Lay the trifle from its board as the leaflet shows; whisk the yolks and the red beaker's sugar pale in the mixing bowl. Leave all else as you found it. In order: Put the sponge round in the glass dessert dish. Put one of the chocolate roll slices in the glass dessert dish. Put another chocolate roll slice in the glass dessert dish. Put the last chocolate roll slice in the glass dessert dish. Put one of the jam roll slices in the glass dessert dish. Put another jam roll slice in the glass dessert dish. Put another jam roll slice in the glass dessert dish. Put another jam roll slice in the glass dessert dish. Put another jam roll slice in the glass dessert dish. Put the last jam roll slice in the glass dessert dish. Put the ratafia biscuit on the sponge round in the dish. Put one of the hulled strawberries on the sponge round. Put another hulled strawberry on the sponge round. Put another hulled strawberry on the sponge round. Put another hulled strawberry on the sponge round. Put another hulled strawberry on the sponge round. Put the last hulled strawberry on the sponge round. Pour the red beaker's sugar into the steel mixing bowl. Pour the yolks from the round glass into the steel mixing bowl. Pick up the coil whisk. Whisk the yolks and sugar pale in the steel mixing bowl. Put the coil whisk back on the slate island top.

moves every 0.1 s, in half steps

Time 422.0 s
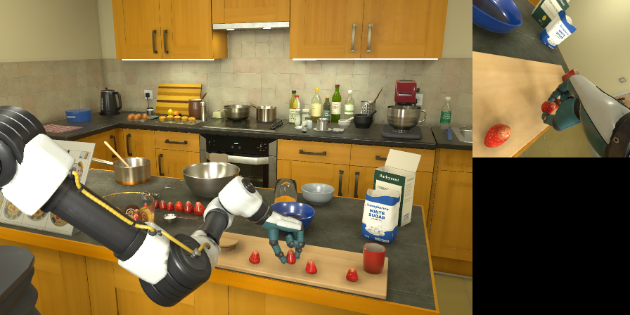C515 R533629487520597489592485535012t515527624i516563625m506544569r490540561l479540555e472593407

R449420536494484508500
R422428552490474515500m500500497r500501497l500500498
R402448560489468520500
R391460566489462520500m500500497r500501497l500501498
R388466566490458518500
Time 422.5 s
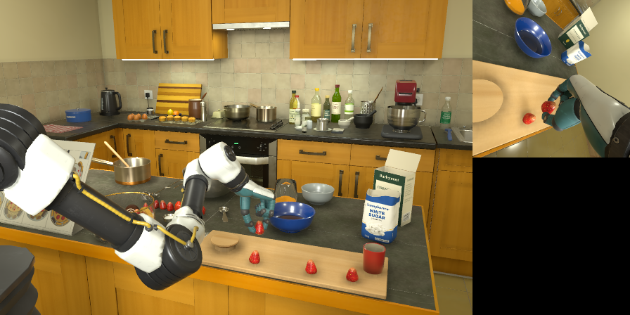C515 R511615500510598484581501559012t515527624i516563625m506544565r490541557l478541552e467593418

R386470567493456518500m500501497r500501498l500501499
R388472566496456516500
R386474564497454514500
R385476563498452513500t500509498r499502499l500501499
R385478563500452511500
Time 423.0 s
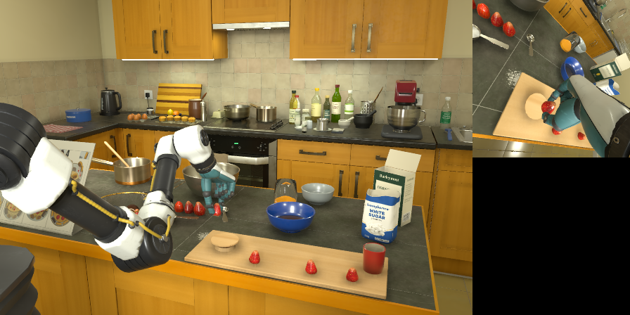C515 R485609515505598483554512583012t515527624i516563625m506545563r490542556l478541551e451595434

R388480563503452509500
R388482563506450509500
R386484561507450507500
R384486561510448504500
R384486561513448504500
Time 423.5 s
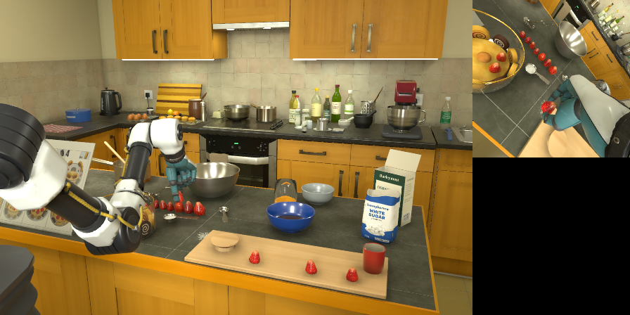C515 R453606533505599490507509599012t515527624i516564625m506545563r490543555l478542551e434593446

R384488561514448503500
R386490561517448500500
R385494560518450499500
R384498561520448497500
R385500560523450497500
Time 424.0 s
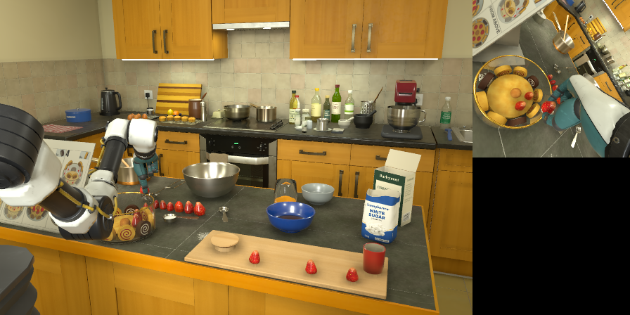C515 R427605548506600506467497594012t515527624i516564625m506545563r490543555l478542551e418589453

R391502557524452496500
R412506545521462496500
R436508532517472497500
R466508514510486499500
hold
